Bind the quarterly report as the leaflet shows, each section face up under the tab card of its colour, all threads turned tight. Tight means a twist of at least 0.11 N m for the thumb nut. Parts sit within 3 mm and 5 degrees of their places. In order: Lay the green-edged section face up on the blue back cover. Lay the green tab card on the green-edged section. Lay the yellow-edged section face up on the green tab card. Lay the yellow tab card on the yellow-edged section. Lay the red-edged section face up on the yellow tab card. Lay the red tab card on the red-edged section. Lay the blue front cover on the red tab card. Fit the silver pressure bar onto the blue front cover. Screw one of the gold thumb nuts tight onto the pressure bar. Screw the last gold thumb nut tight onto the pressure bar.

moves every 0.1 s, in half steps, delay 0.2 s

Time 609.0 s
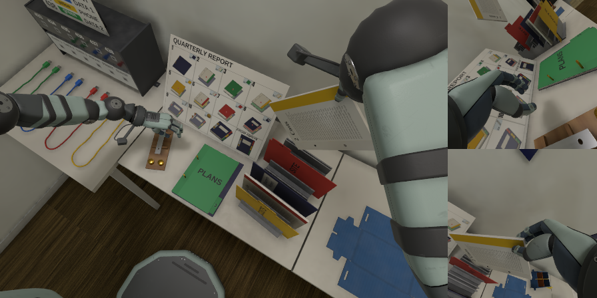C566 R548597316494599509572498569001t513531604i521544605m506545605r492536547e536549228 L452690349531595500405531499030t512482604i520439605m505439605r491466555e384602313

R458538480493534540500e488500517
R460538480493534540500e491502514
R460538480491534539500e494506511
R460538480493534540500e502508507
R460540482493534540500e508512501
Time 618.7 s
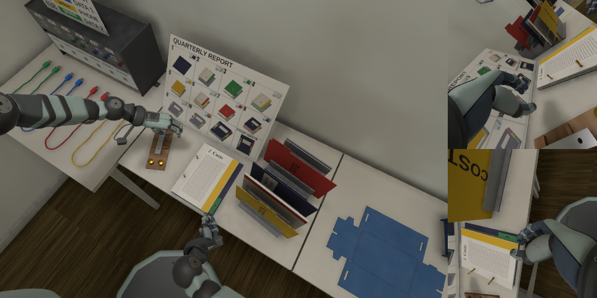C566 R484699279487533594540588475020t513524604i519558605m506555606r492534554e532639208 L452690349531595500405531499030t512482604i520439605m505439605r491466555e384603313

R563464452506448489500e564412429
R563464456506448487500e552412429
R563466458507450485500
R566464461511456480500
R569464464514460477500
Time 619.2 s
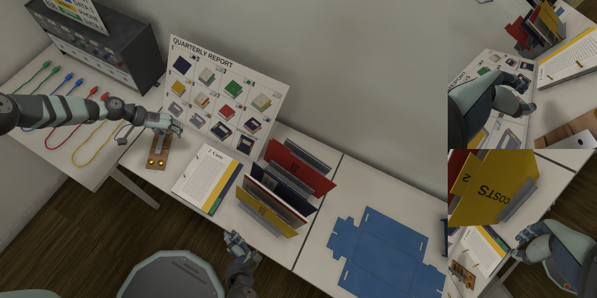C566 R500689266447531579555583504018t513524604i519555606m506555606r492534555e551617189 L452690349531595500405531499030t512482604i520439605m505439605r491466555e384603313

R574464468517464474500
R577466471520468471500
R580464476526474467500
R580464481531478464500
R577468486530480462500
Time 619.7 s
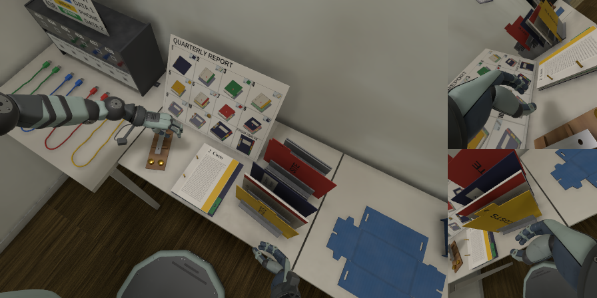C566 R520680257430535562566565538018t513524604i519555606m506555606r492534555e554600171 L452690349531595500405531499030t512482604i520439605m505439605r491466555e384603313

R573472491528484461500
R565478501527488458500
R557484511526492456500
R546492520522498455500
R538500526520502454500
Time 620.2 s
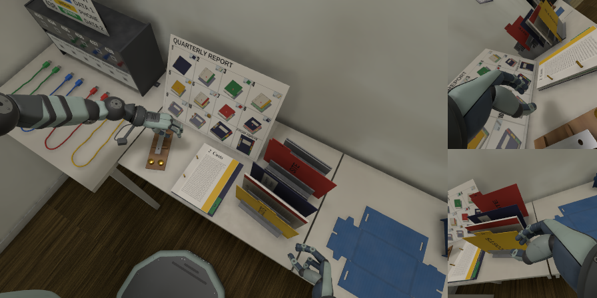C566 R541673255436544562575523562018t513524604i519555606m506555606r492534555e552595163 L452690349531595500405531499030t512482604i520439605m505439605r491466555e384603313

R525504525515504461500
R516504522512504470500
R507502511508504484500
hold
hold
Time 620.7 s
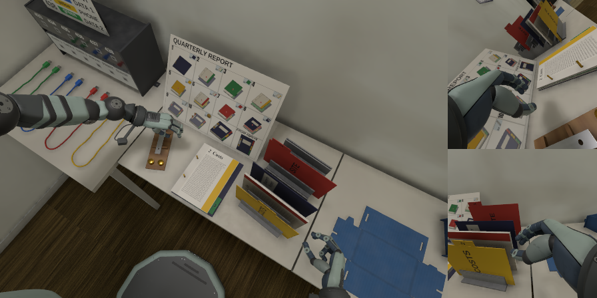C566 R550674262454554571578486561018t513524604i519555606m506555606r492534555e554601170 L452690349531595500405531499030t512482604i520439605m505439605r491466555e384603313

hold
R498498499
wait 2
R498498499
hold
R496498501
hold
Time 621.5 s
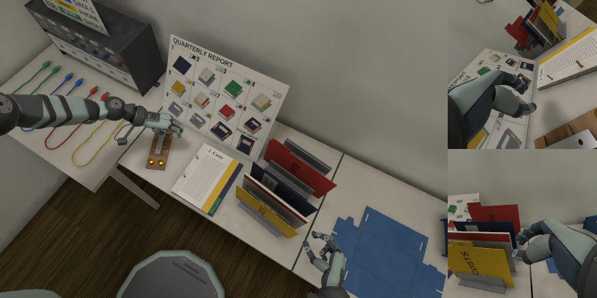C566 R550674262455554571578485561018t513524604i519555606m506555606r492534555e554602171 L452690349531595500405531499030t512482604i520439605m505439605r491466555e384603313

hold
hold
R489504502498500499500
R478510507
R473514512e498520512
R473516516500502500500
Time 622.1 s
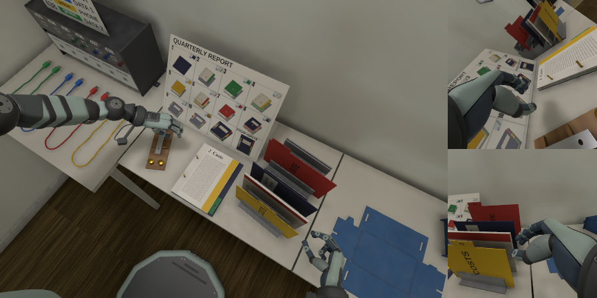C566 R549674263455554571578485561018t513524604i519555606m506555606r492534555e554602171 L452690349531595500405531499030t512482604i520439605m505439605r491466555e384603313

R475518517
R477516518
R483512513
R489508507
R493504502
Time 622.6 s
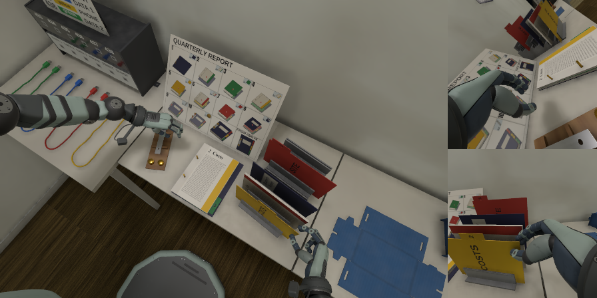C566 R543678266455554571579486560018t513524604i519555606m506555606r492534555e553607176 L452690349531595500405531499030t512482604i520439605m505439605r491466555e384603313

hold
hold
Ri501497500m500497500
Rt500504501i501494500m500494500
Ri500494500
Rt500505500i500494500m500494500
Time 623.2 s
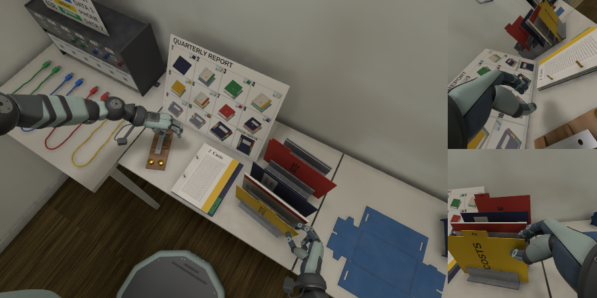C566 R541680268455554571579486560018t513524604i520555606m506554606r492534555e553609177 L452690349531595500405531499030t512482604i520439605m505439605r491466555e384603313

Rt500506500i500494500m500494500
Rt500506500i500493500m500494500
Rt500506499m500495499
Rt500504499i499497499m500498499
Rt501509497i498495498m499496498r500500499
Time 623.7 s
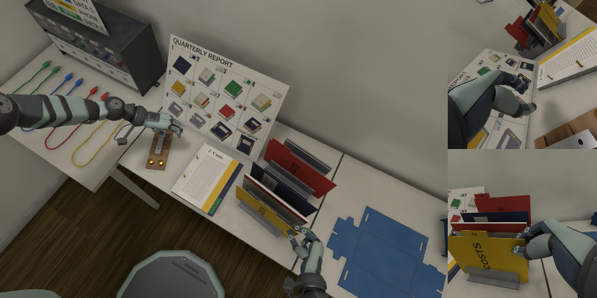C566 R541680268455554571579486560001t513531605i520545606m506545606r492534555e553609177 L452690349531595500405531499030t512482604i520439605m505439605r491466555e384603313

Rt502515494i498493497m499493496r500500497
Rt502519492i498491496m499491495
hold
Ri497490496m499491495r500500498
Rr500500498
Rr500500498
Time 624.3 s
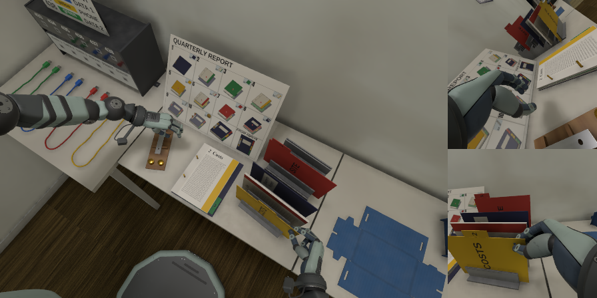C566 R541680268455554571578486560000t513534604i520543605m507543605r492534552e553609177 L452690349531595500405531499030t512482604i520439605m505439605r491466555e384603313

hold
Rr500500498
R498486499496498494500
R498472499487496489500
R497456501480496485500i498491496r500501498
R497444501475496479500
R497440501472494476500
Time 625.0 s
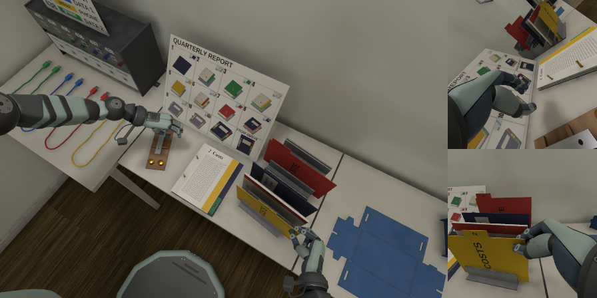C566 R541678268457559568577486562000t513534604i520543606m507543605r492534549e554605175 L452690349531595500405531499030t512482604i520439605m505439605r491466555e384603313

R497444503472494478500
R495450503472494478500m497491495r500501499
R495452503472496478500
R489456507472496478500
R480456514474496478500
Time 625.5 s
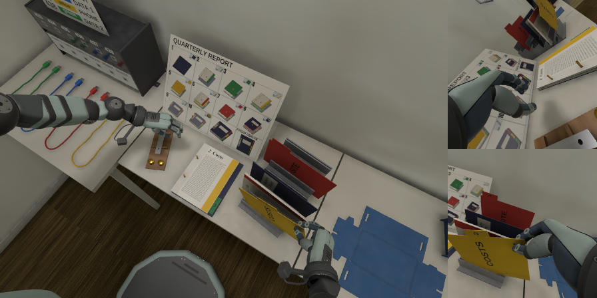C566 R541664268469582548570486570000t513534604i520543605m507543605r492535547e554593168 L452690349531595500405531499030t512482604i520439605m505439605r491466555e384603313

R466452524475498481500
R455450533475498481500e518476620
R443446544477498482500
R434444551480500483500
R443452544484500484500e467428658
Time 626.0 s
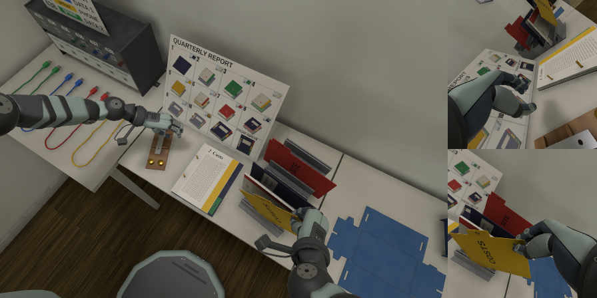C566 R535651273486596526566489575000t512534604i520543605m505543605r492536546e558588185 L452690349531595500405531499030t512482604i520439605m505439605r491466555e384603313

R459468528487500489500e462432605
R479482512e473460554 L499496496500500500500
hold
R502500494500500500500
hold
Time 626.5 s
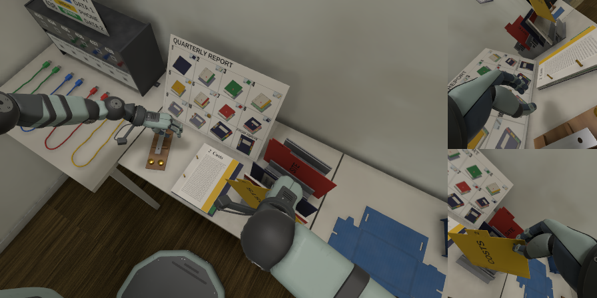C566 R524640283498599514564491576000t512534604i520542605m505543605r492536546e551572217 L451690349531595500405531499030t512482604i520439605m505439605r491466555e384602313

hold
hold
hold
hold
hold
